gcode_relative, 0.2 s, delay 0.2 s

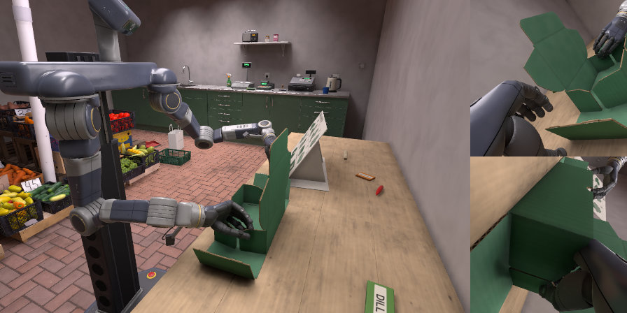R 522 -129 60, 90 -2 -43, 3 100 3, 0, tips 14 41 124, 21 53 125, 3 54 126, -13 46 121, -28 49 110. L 526 281 107, 27 -53 -80, -38 71 -60, 54, tips 15 -12 124, 21 -82 125, 4 -81 125, -13 -82 122, -28 -85 109. Base. Camera 672 -700 503, -29 89 -34, 95 31 1

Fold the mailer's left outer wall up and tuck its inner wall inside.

T2 G91 G1 X-0.5 Y3.0 Z-28.9 A-3.3 B-1.7 C2.3 S54.9
